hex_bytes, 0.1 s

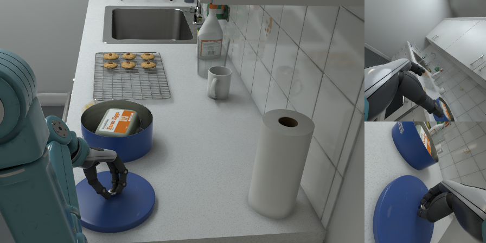R -131 667 766, 29 94 -16, 61 -5 79, 13, tips 15 33 123, 21 62 125, 4 60 124. L -633 475 909, 99 -3 11, 11 -3 -99, 96, tips 15 12 123, 21 -106 124, 4 -106 125. Camera 1612, 3 52 85, 100 -5 0

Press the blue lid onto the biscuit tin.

7D7807787800800800FFF800800800800800800800800800800800800800800800000800800800800800800800800800
